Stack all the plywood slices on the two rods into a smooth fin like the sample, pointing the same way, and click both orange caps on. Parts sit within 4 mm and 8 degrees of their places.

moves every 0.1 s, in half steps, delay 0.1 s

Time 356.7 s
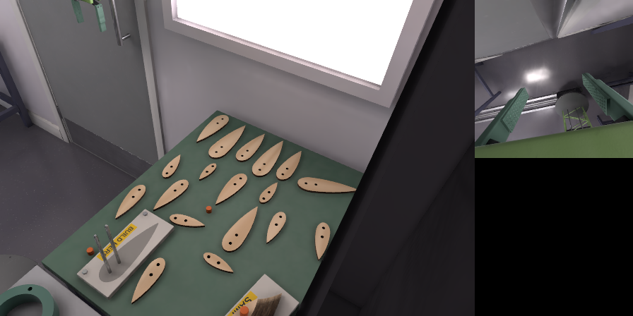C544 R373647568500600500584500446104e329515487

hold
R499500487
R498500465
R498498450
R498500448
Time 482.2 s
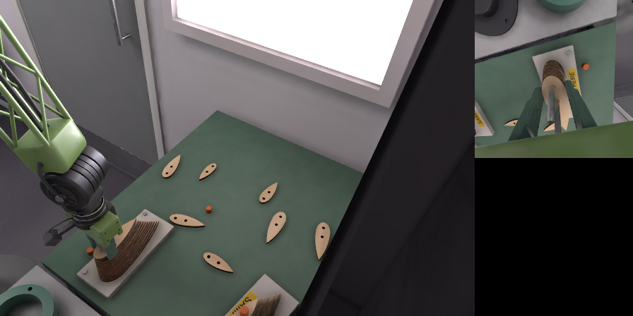C544 R430683362500600500416500555039e384514372

R500502500
hold
hold
R500500500500500500508
hold
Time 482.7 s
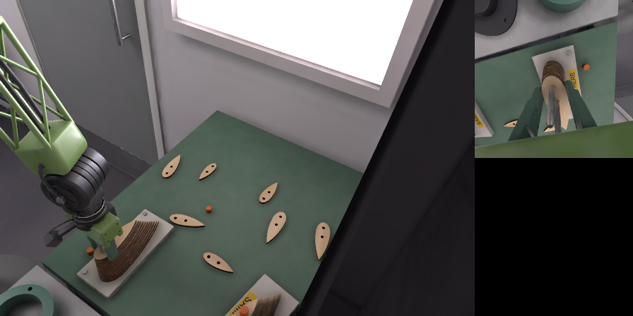C544 R430684362500600500416500555039e385515372

hold
hold
R501494503
R509476510
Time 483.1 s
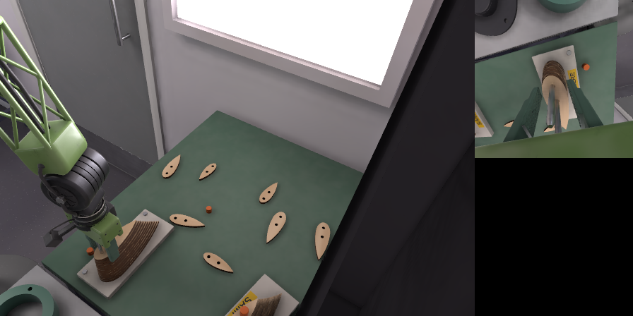C544 R430684362500600500416500555047e385515372

R526464521
R555468540
R579482556
R592492561
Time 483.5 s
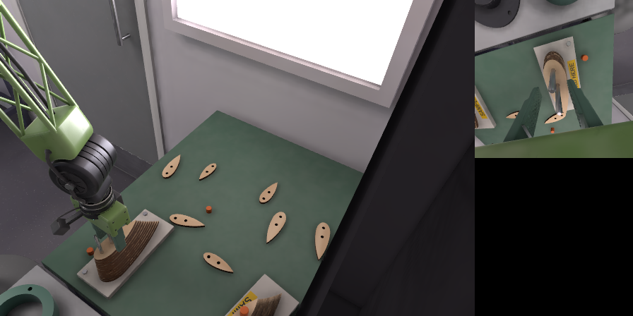C544 R436678367500600500416500555047e382513376

R596496558
R599502555
R600504551
R602506546
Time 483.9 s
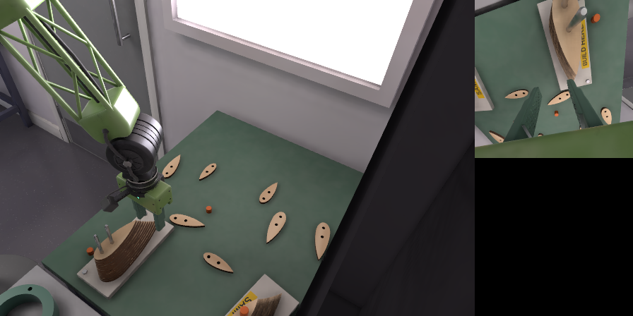C544 R457677379500600499416500555047e391518384

R604506542
R605508538
R604510536
R607512533501498498500
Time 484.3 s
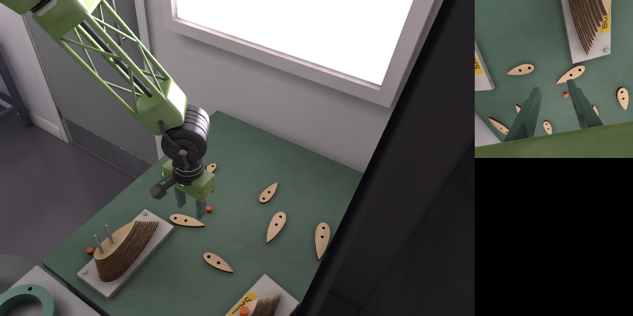C544 R479678389500600499416500555047e403527390

R610514527501494498500
R609514522501490498500
R610516521501488498500
R609518516501488498500
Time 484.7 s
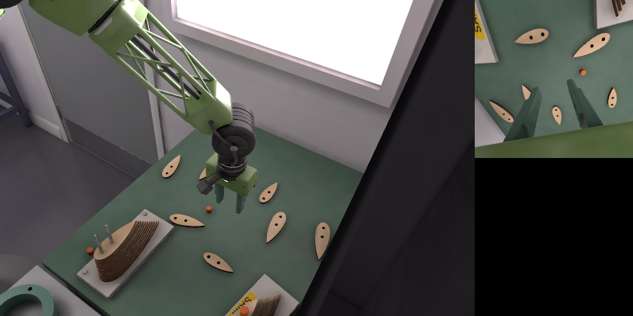C544 R502680395500600500414500551047e417540394

R611520512501488498500
R610520508501488498500
R610524504500486500500
R610528499500486500500
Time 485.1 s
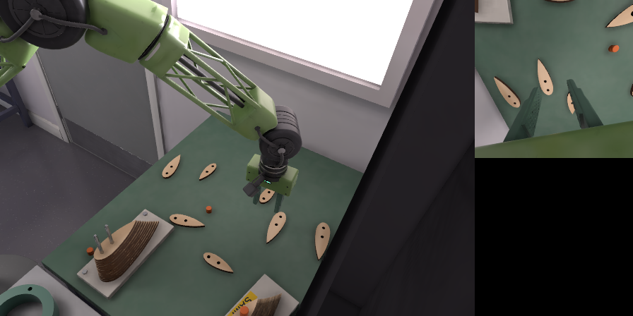C544 R526684398500600500410500543047e430556395

R608532496501486498500
R604532492499488497500
R594536489499490497500
R580540488501492498500
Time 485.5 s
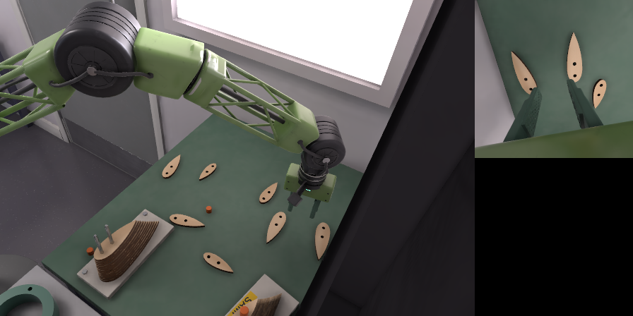C544 R549690397499600500406499534047e444578395

R561540487501494498500
R540538490501496498500
R522532493
R510518497
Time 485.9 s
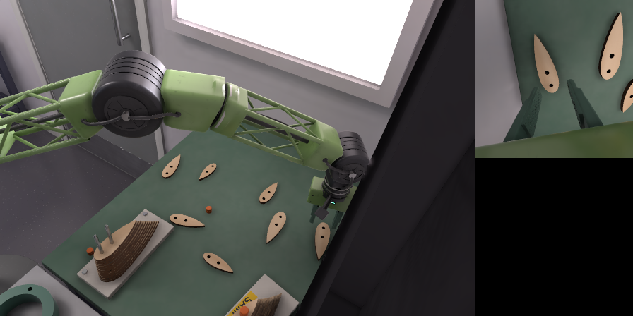C544 R562698395499600500404499529047e453598394

hold
hold
hold
R501514498
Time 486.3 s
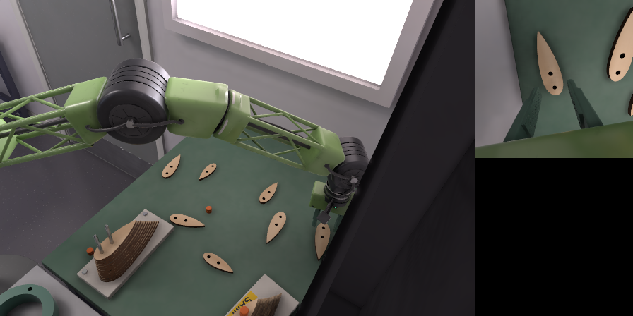C544 R563701395500600500404500529047e454600393

R501526498
R500528500
R500520500
R498516499
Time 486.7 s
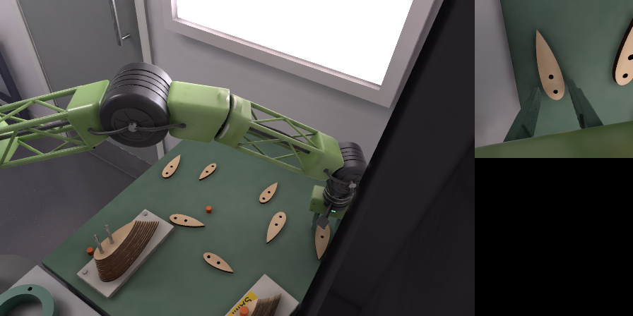C544 R563705394500600500404500529047e455602393

R500514500
hold
hold
hold
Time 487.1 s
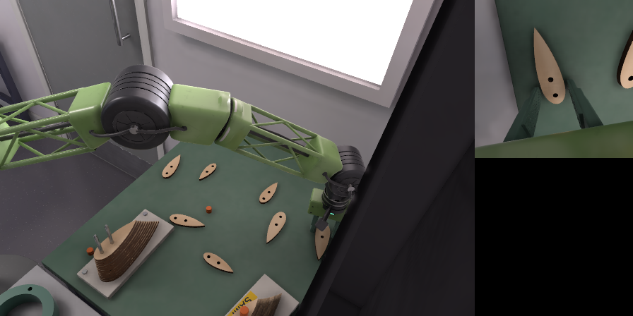C544 R563707394500600500404500529047e455604393

R500500500500498500489
hold
hold
R500500500500500500497
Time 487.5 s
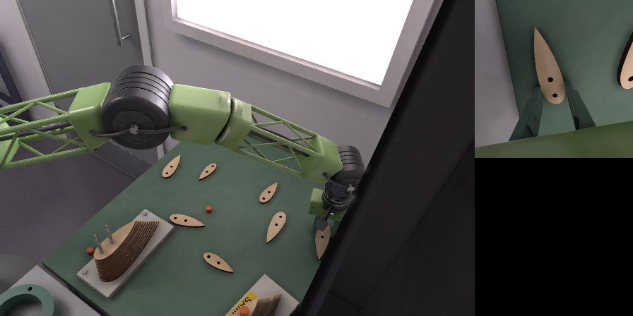C544 R563707394500600500404500528037e455604393

hold
hold
R498498499
R486482497500494500500
R472462494500486500500
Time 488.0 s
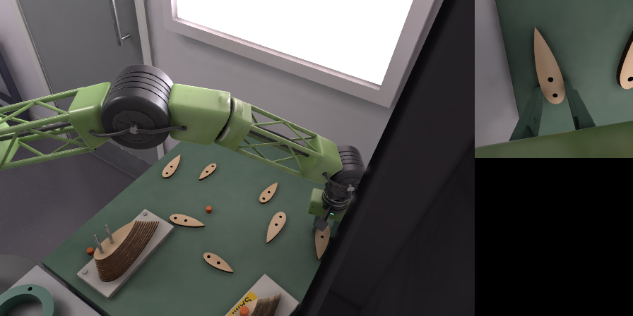C544 R563707394500600500404500528037e455603393

R447450488500474500500
R425452484500462500500
R409452480500454500500
R405454479500448500500
